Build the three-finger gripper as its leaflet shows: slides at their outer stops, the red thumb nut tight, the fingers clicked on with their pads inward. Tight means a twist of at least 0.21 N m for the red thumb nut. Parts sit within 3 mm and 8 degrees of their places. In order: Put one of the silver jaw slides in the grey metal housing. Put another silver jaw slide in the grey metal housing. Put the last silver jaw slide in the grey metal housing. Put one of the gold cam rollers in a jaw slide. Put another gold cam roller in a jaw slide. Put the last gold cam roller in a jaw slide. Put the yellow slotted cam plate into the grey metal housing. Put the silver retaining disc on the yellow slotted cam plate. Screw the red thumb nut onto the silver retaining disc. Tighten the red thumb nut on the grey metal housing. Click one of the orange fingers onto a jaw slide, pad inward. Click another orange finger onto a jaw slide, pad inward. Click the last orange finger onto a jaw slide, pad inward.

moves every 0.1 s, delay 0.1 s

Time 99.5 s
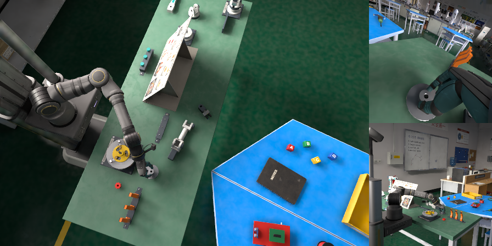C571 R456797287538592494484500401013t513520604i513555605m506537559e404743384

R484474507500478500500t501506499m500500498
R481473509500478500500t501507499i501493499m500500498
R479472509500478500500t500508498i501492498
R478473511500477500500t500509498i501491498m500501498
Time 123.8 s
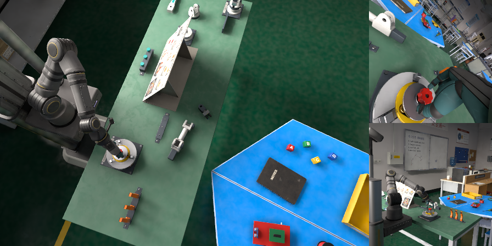C571 R420781308500600500561500420023t512514604i513564606m505536562e378702394

Rt500504500i500495500
Rt500504500i500495500
Ri500494500
Rt499500500i500498499
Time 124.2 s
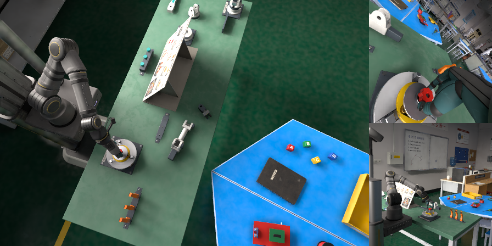C571 R420781309500600500556500417015t513519604i513558606m505536562e378703396

R500500499500502500500t501512497i502487496m500500499
R500500499500512500500t502524492i504476490m500500497
R500500499500523501500t503532487i505469485
R500499499500531501500m500500497
R500499499500532500500t505531488m500500497
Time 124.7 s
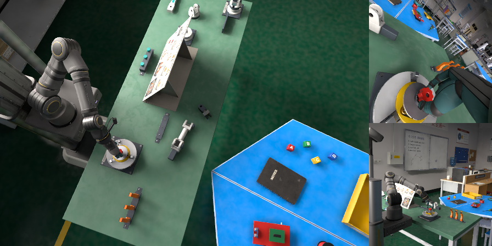C571 R420781308500600500547500411013t512521604i517556605m505537560e380708399

R499499499500524500500i503470486
Rt510531487m500500497
hold
R499499499500501500500
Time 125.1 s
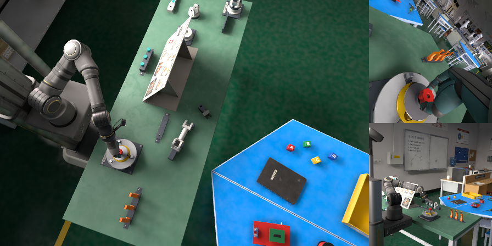C571 R421781309500600500518500402012t508521604i515555605m506537557e383721405

Rt510531487m500500498
hold
R499500499500504500500t510530488i503472487m500501498
R499500499501522500500t511528489i503473488e511531503
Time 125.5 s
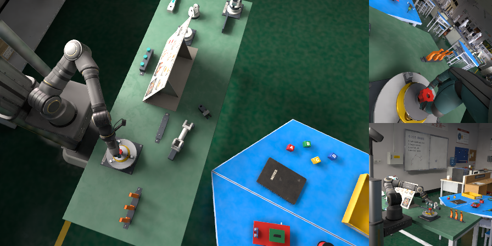C571 R420781309500600500518500402012t509521604i515556605m506537554e383721405

R499499499501542500500t511526490i503475489m500501499
R499499499500558500500i502476490
R499499499499561501500t510525491
R499499500499545501500i503477491
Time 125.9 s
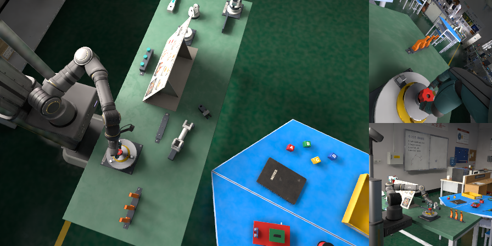C571 R420781308500600501470501405013t509521604i516556605m506538553e389733405

Rt513524491i499477490
Rt516524492
hold
R499499500500500500500t517524491i500478491
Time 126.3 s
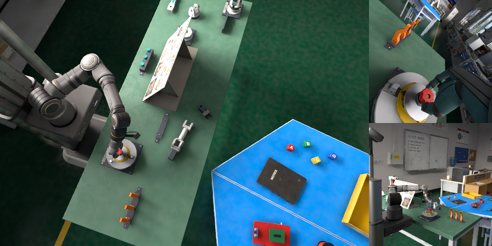C571 R420781308499600500444499417012t506521603i516555605m506538553e394739400

hold
Rt518524491
Ri504480493
hold
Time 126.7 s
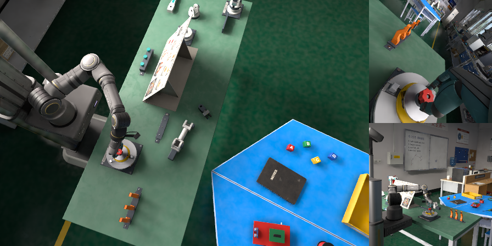C571 R420781308499600499445499417014t509520604i512555605m506538553e394739400

R500499500500500500500t511517496i502487496
R501499499500497500500t502504500i499496499
R501498499500494500500t498499500i498500500
R500498500500493500500t499498500i498501500
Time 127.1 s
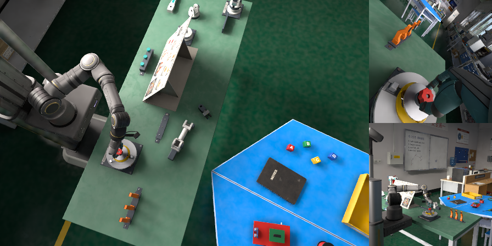C571 R420781308499600499446499416015t509519604i514556605m506538553e394739400

R500498500500493500500t501498500i499502500
R500498499t501497499i499502499
R500496499t501494500i499506500m500499502
R500492499t502493500i499509500m500499506
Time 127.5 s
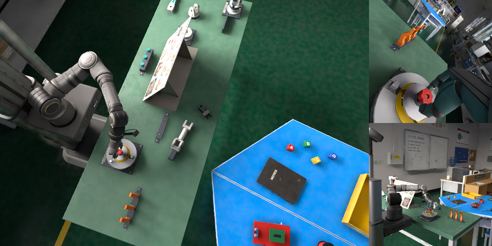C571 R420780308499600499453499412019t509517604i513559605m506538553e393738402

R500488498501497500500t503495501i500507500m500498506
R501487494501491502500t503498501i500503500m500499506
R502488488501484504500m500500504
R504490482500480505500m500501503
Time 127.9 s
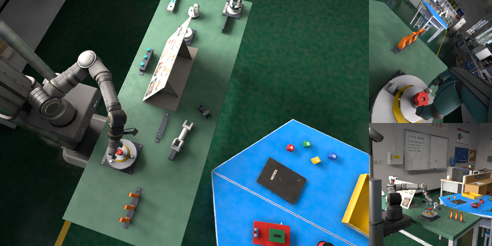C571 R420776308498600500458499409027t512511605i513567605m506536560e392735401

R505492477500478505500t501501500e505487490
R507492472499478505500
R507493469499477505500
R507493467498477505500
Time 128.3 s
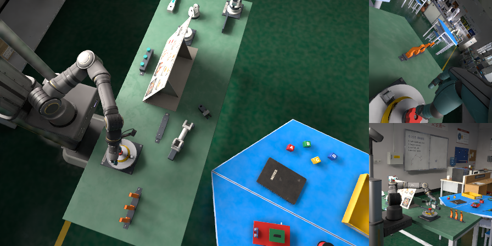C571 R422773300492600499483497401027t512512605i512566605m506537562e394731398

R507494466498477505500
R508494466498478505500
R508495466498478505500
R508495466497478505500
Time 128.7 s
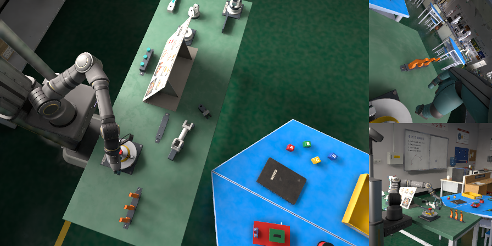C571 R425771288486599494511495401027t513512605i512566605m506537562e397723390

R507496467497477504500e502477472
R507496467496477504500e500476470
R507496467496478504500
R507497466496478503500
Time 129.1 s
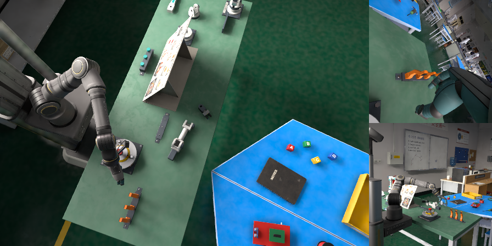C571 R427770276483598486538493408027t513512605i512566605m506537562e398715380

R507497467496478503500
R506498466495477503500
R506499467495477503500
R507500467495477502500
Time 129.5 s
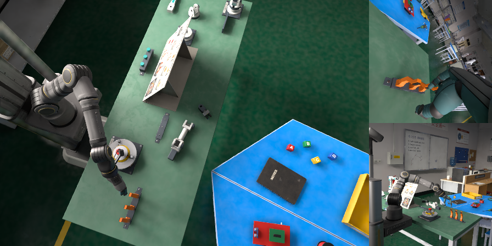C571 R429769264484596477561491421027t513512605i512566605m506537562e395705367

R506501469495478502500
R506502472495478501500e478484455
R505503476494478501500
R504505481494477501500
